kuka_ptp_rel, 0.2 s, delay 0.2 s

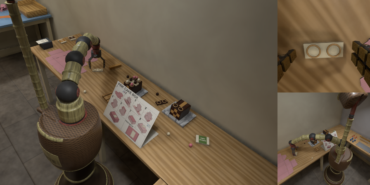R joints -31 67 14 38 0 61 -7, 727 426 52, -1 0 -100, -62 78 0, 118. Torso joints 312. Base. Camera -529 -785 1222, 66 38 -65, 54 -84 7

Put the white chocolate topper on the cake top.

PTP_REL {A1 -0.06, A2 0.94, A3 -0.02, A4 -0.57, A5 -0.19, A6 -0.41, A7 0.07}
GRIP(117.8)
